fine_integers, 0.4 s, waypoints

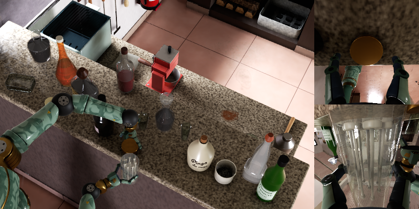R 459 198 108, 84 55 -5, -55 84 0, 59, tips 0 -33 96, 0 37 96. L 451 357 50, 0 0 -100, 82 -57 0, 83, tips 0 50 96, 0 -49 97. Camera 502 -579 1630, 3 58 -81, 100 -1 3
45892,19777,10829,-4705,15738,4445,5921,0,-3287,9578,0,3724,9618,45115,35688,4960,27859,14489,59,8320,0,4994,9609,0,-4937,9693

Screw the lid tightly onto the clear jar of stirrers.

45872,19779,10876,-4704,15740,4448,4401,0,358,8429,0,-2027,6270,44938,35564,2760,27864,14482,75,8320,0,5050,9609,0,-4930,9698
